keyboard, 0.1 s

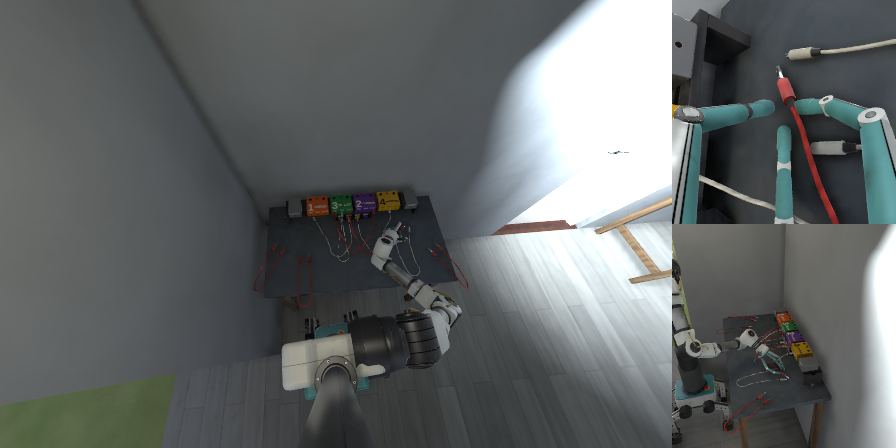R 355 1170 595, 46 61 65, -35 80 -49, 23, tips 0 -18 199, 15 9 200, -16 9 199. Base. Camera 1187, 0 88 47, 100 0 0

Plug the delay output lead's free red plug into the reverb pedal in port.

> d1 r5 s3
